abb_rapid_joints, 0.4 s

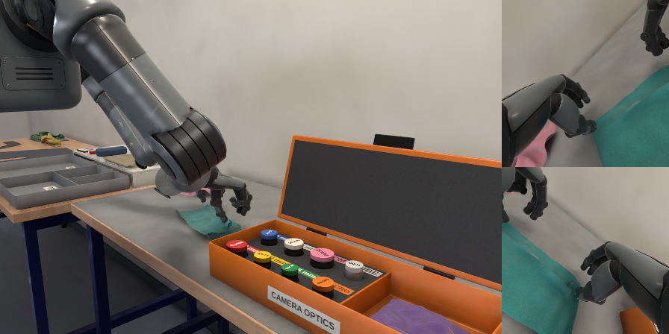R joints 19 42 -69 104 -19 -67 93, 500 -108 50, 21 -3 -98, 97 -12 21, 37, tips 17 20 124, 26 74 124, 6 74 125, -13 40 67. L joints 65 47 -114 92 -15 -37 122, 567 71 49, 20 -7 -98, -92 32 -22, 37, tips 17 -20 124, 26 -73 124, 6 -73 124, -13 -41 67. Torso joints 821. Camera -159 -885 397, 67 71 -21, 73 -68 0
T_ROB_R: MoveAbsJ [19.2,42.1,-69.2,104.5,-19.0,-66.6,93.5], vmax, fine, tool0;
T_ROB_R: g_MoveTo 36.9;
T_ROB_R: Set_thumb [16.7,20.1,123.7];
T_ROB_R: Set_index [26.0,73.5,124.5];
T_ROB_R: Set_middle [5.6,73.5,124.6];
T_ROB_R: Set_ring [-13.1,40.0,67.0];
T_ROB_L: MoveAbsJ [64.7,47.0,-113.7,92.5,-15.0,-37.2,121.6], vmax, fine, tool0;
T_ROB_L: g_MoveTo 36.9;
T_ROB_L: Set_thumb [16.6,-19.9,123.7];
T_ROB_L: Set_index [26.0,-73.4,124.3];
T_ROB_L: Set_middle [5.6,-73.3,124.4];
T_ROB_L: Set_ring [-13.1,-40.5,67.1];
Set_torso [820.9];

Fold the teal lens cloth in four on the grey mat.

T_ROB_R: MoveAbsJ [19.2,42.8,-68.8,106.3,-19.1,-67.6,93.1], vmax, fine, tool0;
T_ROB_R: g_MoveTo 37.1;
T_ROB_R: Set_thumb [16.8,20.1,123.7];
T_ROB_R: Set_index [25.7,73.1,124.8];
T_ROB_R: Set_ring [-13.4,40.5,66.1];
T_ROB_L: MoveAbsJ [65.1,48.3,-113.3,94.4,-15.4,-38.1,121.5], vmax, fine, tool0;
T_ROB_L: Set_thumb [16.7,-19.3,123.4];
T_ROB_L: Set_index [26.4,-74.0,124.1];
T_ROB_L: Set_middle [5.6,-73.1,124.1];
T_ROB_L: Set_ring [-13.3,-40.8,67.0];
